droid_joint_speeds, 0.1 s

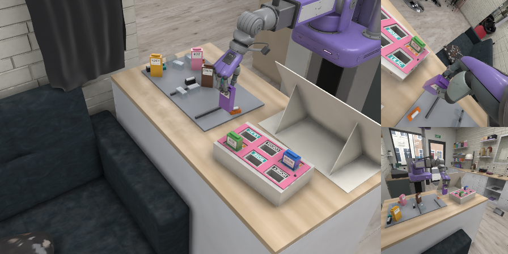R joints -10 97 81 -4 -67 1, 684 109 1063, -11 -8 -99, 98 14 -13, 20, tips 15 29 122, 24 64 123, 6 64 123, -8 28 65, -17 31 57. Torso joints 709. Base. Camera 1453 959 1869, -44 -61 -65, -82 58 1

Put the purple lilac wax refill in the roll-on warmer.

[-0.43, 0.00, 0.078, -0.32, -0.05, 0.51, 0.94, 0.000, 0.000, 0.000, 0.000, 0.000, 0.000, 0.000, 0.000, 0.000, 0.000, 0.000, 0.000, 0.000, 0.000, 0.000, 0.000, 0.000, 0.000, 0.00]
